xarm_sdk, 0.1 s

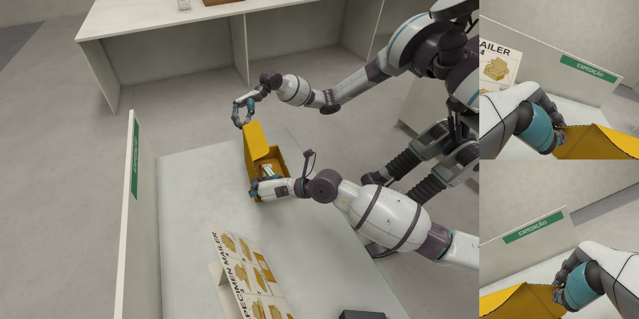R 815 -179 194, 24 78 -58, 96 -29 0, 0, tips 21 47 153, 30 66 154, 6 68 155. L 814 162 194, 25 -78 -58, -95 -31 0, 0, tips 21 -46 153, 30 -64 155, 5 -67 154. Base. Camera 913 740 904, -5 -70 -71, -98 15 -8
right.set_servo_cartesian([815.1, -179.3, 194.3, -179.9, -54.8, 73.0])
right.set_gripper_position(0)
right.move_thumb(21.5, 47.2, 153.1)
right.move_index(29.9, 65.9, 153.8)
right.move_middle(5.5, 67.8, 155.2)
left.set_servo_cartesian([813.6, 162.2, 194.3, 179.6, -54.5, -71.7])
left.set_gripper_position(0)
left.move_thumb(21.2, -45.7, 152.6)
left.move_index(29.8, -63.7, 154.5)
left.move_middle(5.4, -67.2, 154.1)
base.move(0.0, 0.0, 0.0)

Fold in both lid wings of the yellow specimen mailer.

right.set_servo_cartesian([794.5, -168.5, 194.1, -179.8, -54.8, 60.4])
right.set_gripper_position(4)
right.move_thumb(22.7, 56.0, 150.4)
right.move_index(29.8, 62.6, 152.3)
right.move_middle(6.0, 63.1, 153.4)
left.set_servo_cartesian([792.4, 151.6, 194.2, 179.5, -54.4, -59.2])
left.move_thumb(22.4, -53.9, 150.0)
left.move_index(29.2, -58.0, 152.5)
left.move_middle(5.6, -64.6, 153.0)
base.move(-0.2, 0.1, 0.0)
